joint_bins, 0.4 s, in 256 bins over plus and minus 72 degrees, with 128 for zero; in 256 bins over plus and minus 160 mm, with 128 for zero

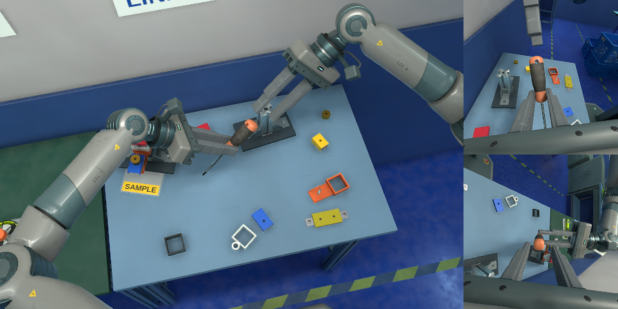R joints 69 20 -56 80 -73 82 -126, 635 50 294, -24 74 -63, 11 67 74, 47. L joints 73 52 -80 96 -56 57 -46, 608 145 215, -4 -79 -62, -96 -15 25, 25. Torso joints 763. Base. Camera 154 213 1123, 43 -7 -90, -22 -98 -3

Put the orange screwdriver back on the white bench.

128 128 128 128 128 128 127 93 134 128 115 137 104 112 168 1 128 128 128 128
